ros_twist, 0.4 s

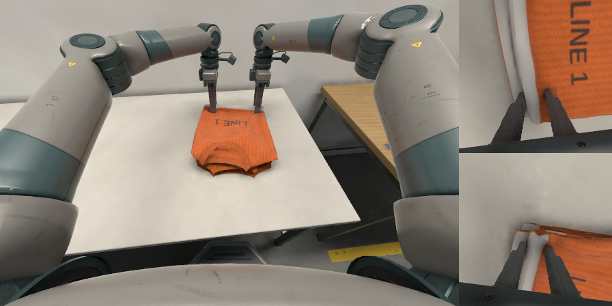R 720 -124 865, -14 0 -99, -99 0 14, 35. L 722 72 865, -14 0 -99, -99 0 14, 34. Base. Head 0 52. Camera 132 0 1291, 61 0 -79, 0 -100 0

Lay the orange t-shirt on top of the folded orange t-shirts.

right_twist: {linear: {x: 0.010, y: 0.000, z: 0.002}, angular: {x: 0.00, y: -0.04, z: 0.00}}
right_gripper: {position: 0.035}
left_twist: {linear: {x: 0.011, y: 0.000, z: 0.002}, angular: {x: 0.00, y: -0.04, z: 0.00}}
left_gripper: {position: 0.035}
cmd_vel: {linear: {x: 0.000, y: 0.000}, angular: {z: 0.000}}
head: {pan: 0.00, tilt: 0.00}
